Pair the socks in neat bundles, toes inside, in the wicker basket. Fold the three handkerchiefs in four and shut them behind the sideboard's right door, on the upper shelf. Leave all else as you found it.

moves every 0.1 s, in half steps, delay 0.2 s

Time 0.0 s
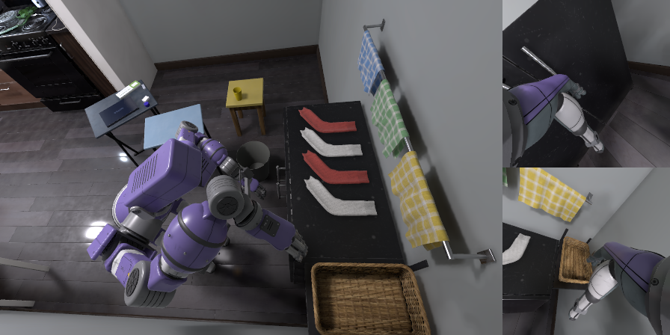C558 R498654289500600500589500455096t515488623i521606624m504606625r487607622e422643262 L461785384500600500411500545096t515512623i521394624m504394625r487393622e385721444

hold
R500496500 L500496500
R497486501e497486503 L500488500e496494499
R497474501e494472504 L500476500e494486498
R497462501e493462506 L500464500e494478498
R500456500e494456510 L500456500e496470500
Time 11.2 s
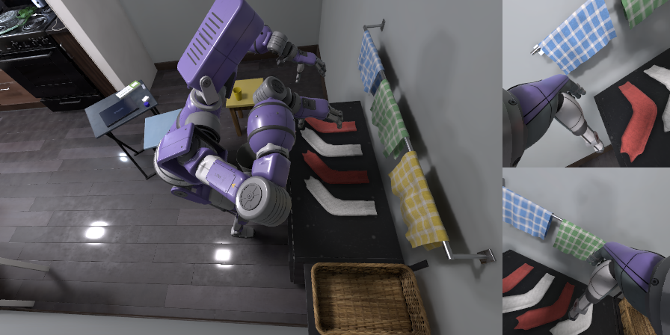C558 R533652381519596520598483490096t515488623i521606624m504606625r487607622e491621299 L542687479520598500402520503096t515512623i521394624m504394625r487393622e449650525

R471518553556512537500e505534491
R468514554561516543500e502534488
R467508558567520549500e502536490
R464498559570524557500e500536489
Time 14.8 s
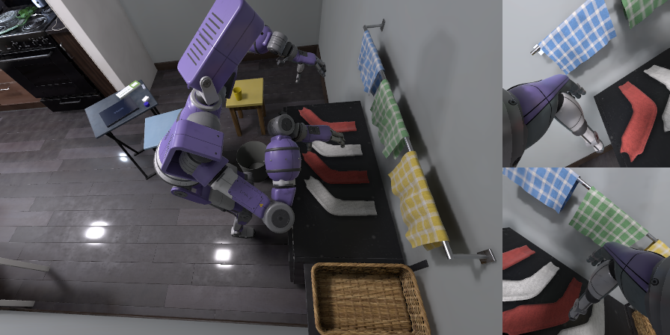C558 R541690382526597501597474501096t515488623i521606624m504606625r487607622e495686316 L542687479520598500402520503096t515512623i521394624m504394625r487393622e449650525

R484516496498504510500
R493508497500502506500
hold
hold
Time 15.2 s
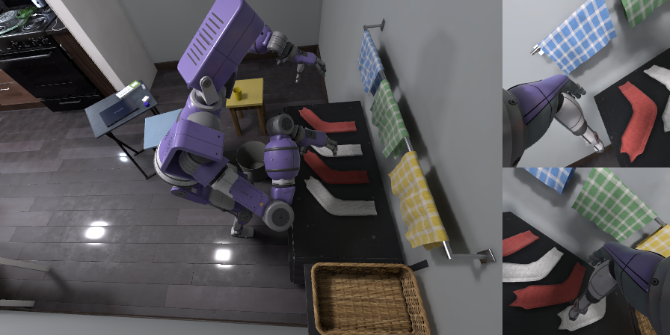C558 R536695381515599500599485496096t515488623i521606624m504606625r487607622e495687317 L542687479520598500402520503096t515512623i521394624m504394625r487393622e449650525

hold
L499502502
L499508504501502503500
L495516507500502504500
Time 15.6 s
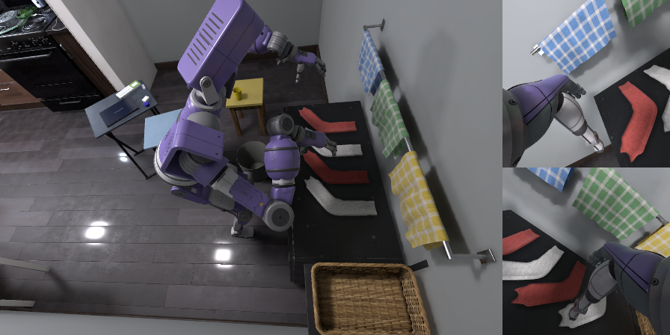C558 R536695381515599500599485496096t515488623i521606624m504606625r487607622e495687317 L542687479520598500402520503096t515512623i521394624m504394625r487393622e449651525

L493526508502504507500e497526497
L492536505501508509500e495540496
L492544499500514511500e498548493
L489554489501520513500e504552491
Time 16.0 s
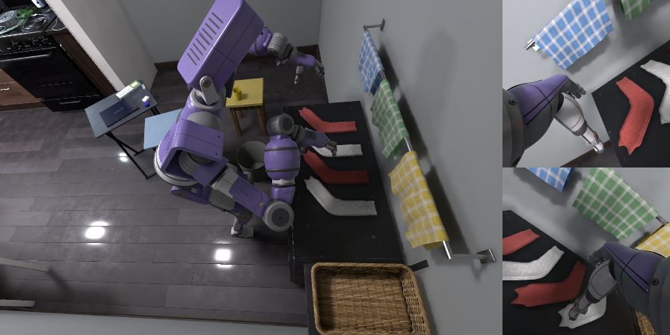C558 R536695381515599500599485496096t515488623i521606624m504606625r487607622e495687317 L540694480514599499401514509096t515512623i521394624m504394625r487393622e448656525

L491556473499526514500e511556487
L494558455497532514500e522564481
L498556439498538510500e534564474
L498552422499544508500e542560469
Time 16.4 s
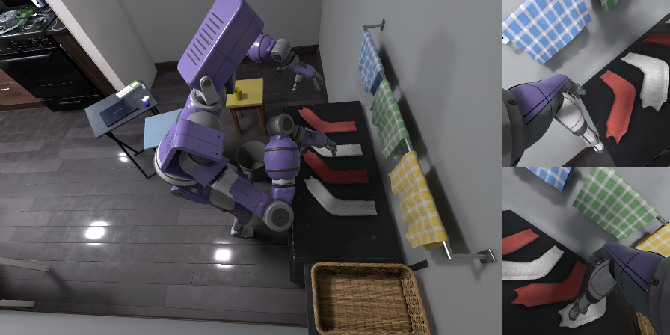C558 R536695381515599499599485496096t515488623i521606624m504606625r487607622e495687317 L538704474504600497403505526096t515512623i521394624m504394625r487393622e450668522

L500542412500548506500e552550466
L500534406499552504500e557544464
L498524405500554500500e559536463
L497516409501550498500e557524464
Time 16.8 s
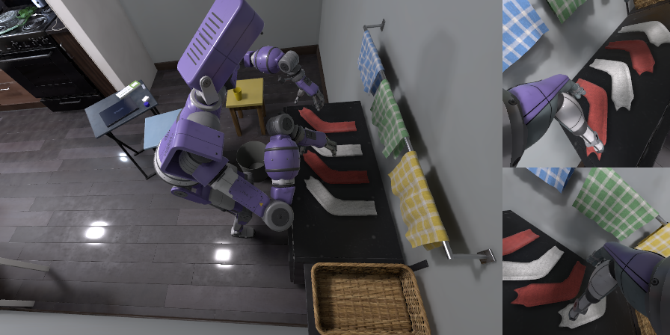C558 R536695381515599499599485496096t515488623i521606624m504606625r487607622e495687317 L539714456498600496418500558096t515512623i521394624m504394625r487393622e461680515

L496510421503544497500e551514468
L497506437503538497500e545508472
L497504452501530496500e534504479
L497502469501518496500e520502486
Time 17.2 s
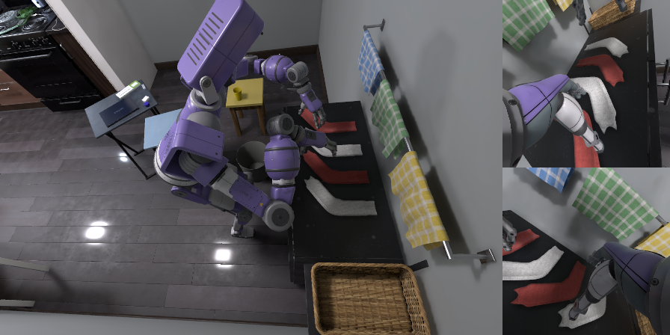C558 R536695381515599499599485496096t515488623i521606624m504606625r487607622e495687317 L538717437499600500445500584096t515512623i521394624m504394625r487393622e473684508

L498500484501510498500
L500500496
hold
hold
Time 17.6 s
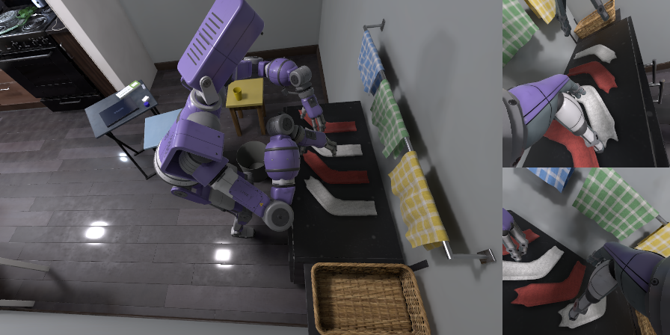C558 R536695381515599500599485496096t515488623i521606624m504606625r487607622e495687317 L538717434500600500451500587096t515512623i521394624m504394625r487393622e476684506

hold
R512504509499500502500t500505501i500495501m500495500r500495500 L499502502t500495501i500505501m500505500r500505500
R525510518t500510501i500490501m500489500r500489500 L500504500t500490501i500510501m500511500r500511500
R539516528500500504500t500511501i500487501m500488500r500488500 L500508500t500488501i500513501m500512500r500512500
R548520531502500507500t500513500i500488500m500488500r500488500 L500510500t500487500i500512500m500512500r500512500
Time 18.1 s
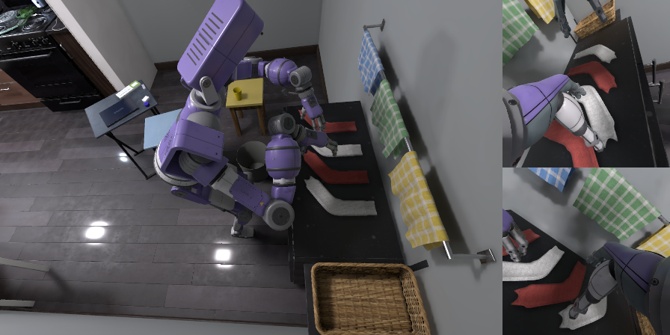C558 R539696383514599499599486496092t515493624i521599625m504601625r488601622e496687319 L538717434500600500451500587091t515507624i521401625m504399625r488399622e476684506

R552524533502500507500t500512500i500489500m500488500r500488500 L500510500t500488500i500511500m500512500r500512500
R552524531500500506500t500512500i500489500m500488500r500488500e519494529 L500510500t500488500i500511500m500512500r500512500
R550526530500500506500t500512500i500489500m500488500r500488500e519492529 L500510500t500487500i500511500m500512500r500512500
R551528528500500504500t500501500i500500499m500499500r500495500 L500510500t500497500i500501500m500501500r500505500
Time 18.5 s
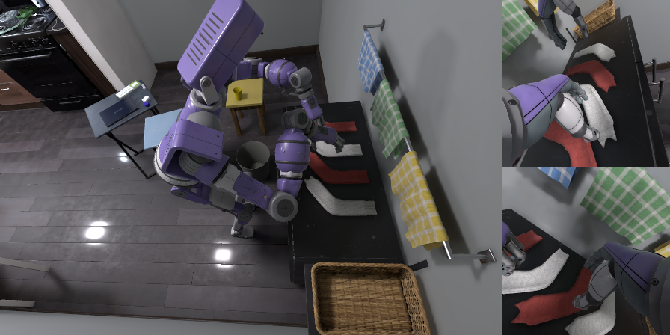C558 R549701390508600499600492496060t515509624i521584626m504585625r488585622e500687326 L538720434500600500451500587060t515491624i521416626m504415625r488415622e476685506

R550528526502500505500t500511499i500495499m500497499r500495500 L500510500t501484498i500508499m500504499r500505500
R550530526502500505500t499500500i500497500m500497500r500498500 L500510500t500499500i500505500m500505500r500504500
R548532525500498504500t500504500i500495500m500495500r500497500 L500510500t500498500m500505500
R547532523500500504500t500501500i500497500m500496500r500498500 L500510500t500497500i500502500m500501500
